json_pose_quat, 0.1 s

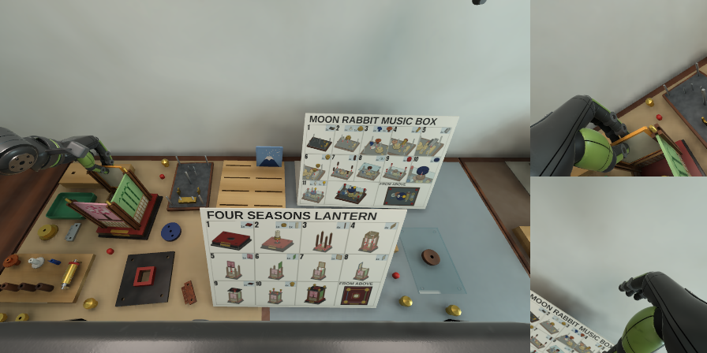R 530 -289 571, -1 0 -100, 100 0 -1, 96, tips 15 -12 123, 21 106 124, 4 106 125, -13 107 122, -28 104 102. L 463 428 194, 2 -4 -100, -100 -3 -2, 0, tips 15 -40 124, 24 -53 126, 6 -55 124, -10 -43 56, -22 -42 51. Base. Head 0 55. Camera 95 1 682, 57 0 -82, 0 -100 0
{"right": {"position": [0.530, -0.289, 0.571], "rotation": [0.002, -0.707, -0.708, 0.003], "gripper": 0.096, "thumb": [0.015, -0.012, 0.123], "index": [0.021, 0.106, 0.124], "middle": [0.004, 0.106, 0.125], "ring": [-0.013, 0.107, 0.122], "little": [-0.028, 0.104, 0.102]}, "left": {"position": [0.463, 0.428, 0.194], "rotation": [0.007, 0.719, -0.695, 0.024], "gripper": 0.000, "thumb": [0.015, -0.040, 0.124], "index": [0.024, -0.053, 0.126], "middle": [0.006, -0.055, 0.124], "ring": [-0.010, -0.043, 0.056], "little": [-0.022, -0.042, 0.051]}, "base": [0.000, 0.000, 0.000], "head": [0.001, 0.960]}

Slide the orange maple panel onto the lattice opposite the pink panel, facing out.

{"left": {"position": [0.463, 0.428, 0.175], "rotation": [0.006, 0.719, -0.695, 0.024], "thumb": [0.017, -0.053, 0.119], "index": [0.022, -0.045, 0.122], "middle": [0.006, -0.048, 0.121], "ring": [-0.011, -0.043, 0.056], "little": [-0.021, -0.042, 0.051]}, "head": [-0.002, 0.958]}
